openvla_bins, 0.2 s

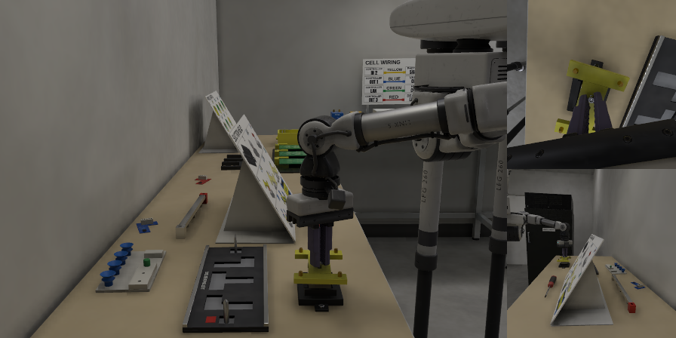R 120 162 927, 2 98 20, -91 10 -40, 10. Base. Camera 436, -2 -98 -21

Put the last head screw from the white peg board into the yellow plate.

128 132 129 128 128 128 0 128 128 128
